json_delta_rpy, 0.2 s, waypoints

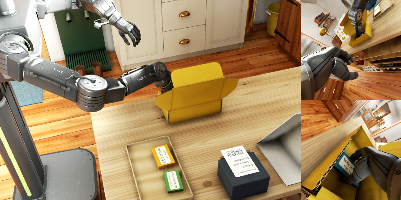R 652 -241 16, 1 -19 -98, 100 6 0, 56, tips 12 5 104, 17 73 105, 3 74 105, -11 72 102, -23 70 92. L 506 86 155, 26 -5 -96, -62 76 -21, 31, tips 12 -17 104, 18 -60 105, 3 -61 105, -11 -61 102, -23 -62 92. Base. Camera 380 -1275 896, 11 78 -62, 98 -19 -7

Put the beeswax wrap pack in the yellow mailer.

{"right": {"position": {"x": 0.3, "y": -0.2, "z": -0.4}, "rotation": {"roll": 0.0, "pitch": 0.1, "yaw": 0.0}, "grip": 0.81, "thumb": {"thumb_x": 0.0, "thumb_y": -5.1, "thumb_z": 0.0}, "index": {"index_x": 0.5, "index_y": 6.7, "index_z": 0.0}, "middle": {"middle_x": 0.0, "middle_y": 3.7, "middle_z": 0.0}, "ring": {"ring_x": 0.0, "ring_y": 5.5, "ring_z": 0.0}, "little": {"little_x": 0.0, "little_y": 8.2, "little_z": -1.0}}, "left": {"position": {"x": 0.4, "y": -0.1, "z": -0.2}, "grip": 0.37, "thumb": {"thumb_x": 0.0, "thumb_y": 0.4, "thumb_z": -0.2}, "index": {"index_x": 0.0, "index_y": 0.1, "index_z": 0.0}, "little": {"little_x": 0.1, "little_y": 0.2, "little_z": 0.0}}, "base": {"forward": -0.2, "left": 0.0, "turn_left": 0.0}}
